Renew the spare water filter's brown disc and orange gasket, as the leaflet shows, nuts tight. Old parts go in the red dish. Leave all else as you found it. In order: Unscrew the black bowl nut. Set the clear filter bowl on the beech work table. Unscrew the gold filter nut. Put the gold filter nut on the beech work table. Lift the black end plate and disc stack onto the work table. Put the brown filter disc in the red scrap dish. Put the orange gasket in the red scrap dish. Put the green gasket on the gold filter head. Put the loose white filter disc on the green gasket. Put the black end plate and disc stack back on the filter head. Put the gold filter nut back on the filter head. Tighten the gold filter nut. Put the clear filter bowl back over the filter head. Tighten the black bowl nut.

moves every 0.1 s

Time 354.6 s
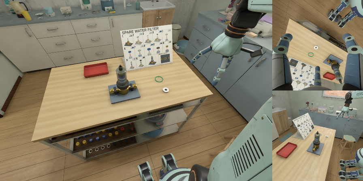C551 R582580346499600500404499471142t500418647i571541647m429541647e550507266

hold
R500498500
R500492500e500493500
R500485500e501484500
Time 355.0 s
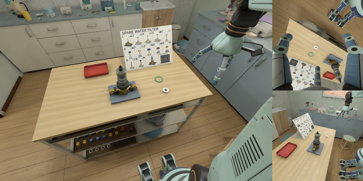C551 R582579346499600500404499471142t500418647i571541647m429541647e550508266

R500479501e501479500
R500474501e501479499
R500474500e500479499
R500476500e500478499
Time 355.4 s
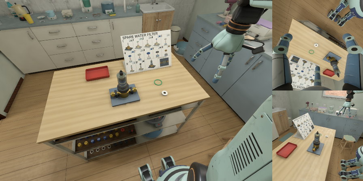C551 R582578347499600500404499471142t500418647i571541647m429541647e550508266

R500479501e501477500
R500478501500500500500e501476500
R500478501e501476499
R500479500e501476499
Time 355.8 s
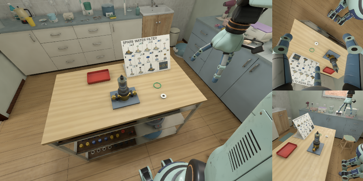C551 R582578347499600500404499471142t500418647i571541647m429541647e550508267

R500480500e501475499
R500484500e501475500
R500488500e501476500
R500496499
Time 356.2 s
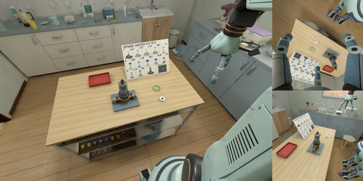C551 R582581348499600500404499471142t500418647i571541647m429541647e550507267

hold
hold
hold
hold
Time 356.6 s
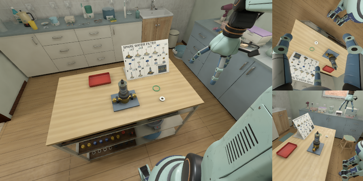C550 R582581348499600500404499471142t500418647i571541647m429541647e550506268

hold
B501502500
R500500499 B502507500
B504512499
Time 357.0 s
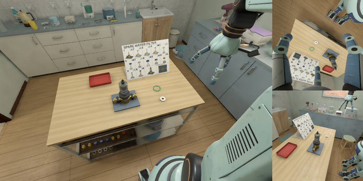C551 R582581348499600500404499471142t500418647i571541647m429541647e550506268

B506517499
B507521499
B508525499
B510529499
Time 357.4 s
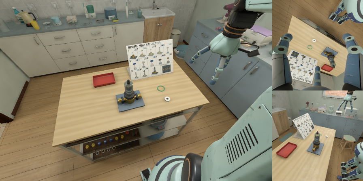C551 R582581348499600500404499471142t500418647i571541647m429541647e552506267

B511532498
B512534498
B512536498
B512536498
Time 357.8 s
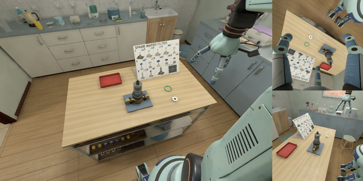C551 R582581348499600500404499471142t500418647i571541647m429541647e552506267

B512537498
B512536499
B512535499
B511533498
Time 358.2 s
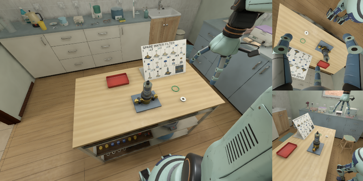C551 R582581348499600500404499471142t500418647i571541647m429541647e553506267

B510530498
R501500500 B509528499
B508524499
B507519499
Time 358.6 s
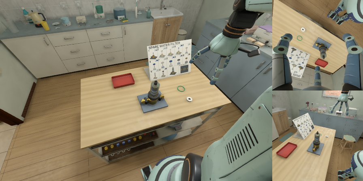C551 R582581348500600500404500471142t500418647i571541647m429541647e552506268

B505514499
B503509499
B501504500
hold
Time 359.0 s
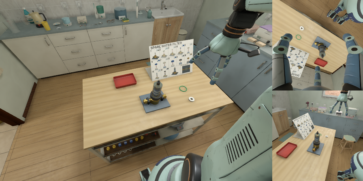C551 R582581348500600500404500471142t500418647i571541647m429541647e551506268

hold
hold
hold
R493498504500505500500t500502500i498499500m502499500
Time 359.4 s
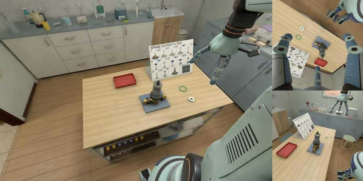C551 R581581348499600500404499472142t500418647i571541647m429541647e551506268

R486496508500511500500t500512500i490494500m510494500
R477500514500518500500i490494500m510494500
R468507519500524500500t500510499i491495499m509495499
R462514523500529500500t500507499i497498499m503498499
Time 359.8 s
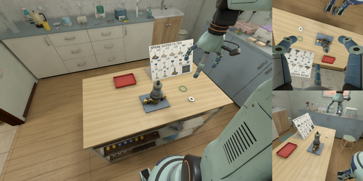C551 R570582355500600500400500502121t500431646i559534647m441534647e550507270

R460518525500532500500t500506500i496498500m504498500
R459522525501534501500t500501501i493496501m507496501
R460524524501535501500t500517502i469482499m531482499
R462528523501536501500t500501500i499499500m501499500
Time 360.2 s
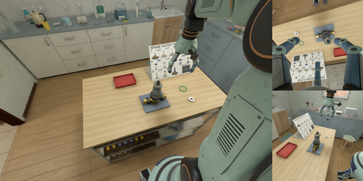C551 R553592365500600499414501551089t500442648i543525648m457525648e548509280

R465532522501537501500t500512500i487493500m513493500
R468536520501538501500t500492498i514509499m486509499
R471539518501539501500m490506499
R478539513501537500500t500492499
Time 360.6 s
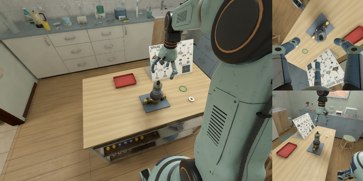C551 R539608373500600499455501589106t500437646i552531647m448531647e545514291

R485538509501534500500
R492530505501526501500
R497521502501517501500i501500500
R500510500500509501500
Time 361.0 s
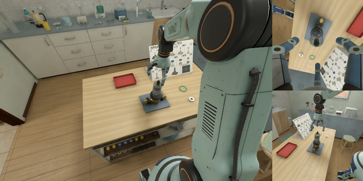C551 R536620375500600500488500599112t500436646i555532647m445532647e543518298

R500503499500503500500
hold
R500500500
hold
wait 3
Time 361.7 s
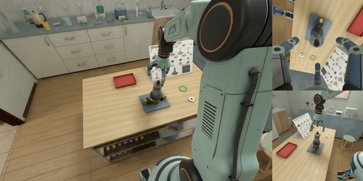C551 R536620375500600500489500599112t500436646i555532647m445532647e543518298

R500509499502500500500t500505500i496498500m504498500
R500519497505500500500
R501527494510500501500m504498500
R501532490516500501500t500512500i484491500m515491500
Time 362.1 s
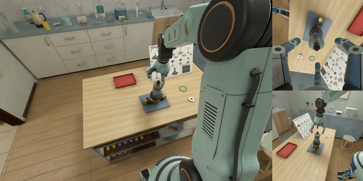C551 R536627374500600507489493599104t500440646i552530647m448530647e543517297

R501534488520500502500t500501500i499499500m501499500
R501534488522500503500t500512500i482489499m518489499
R500534489522500503500t500495500i507504500m494504500
R502534491521500502500t500495500
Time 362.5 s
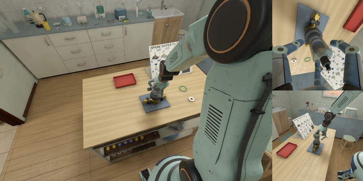C551 R536642370497593538490462592080t500449647i540523647m460523647e543515294

R501535495519500502500
R498536497516500503500
R497536499510499502500
R498536502505499501500
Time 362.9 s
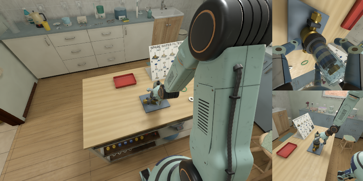C551 R536657369494582557491443581101t500441647i551530647m450530647e542523306

R498531503
R499522501
R500511500500500501500
Rm501499500
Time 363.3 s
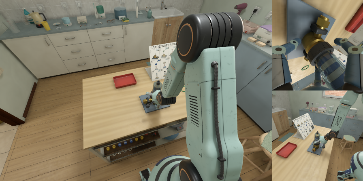C551 R536667370494581558491441580103t500441647i551530647m448531647e541531315

Rm501498500
hold
hold
Rm502498500
Rm502498499
hold
hold
Rm503499500
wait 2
R509502501503500500500
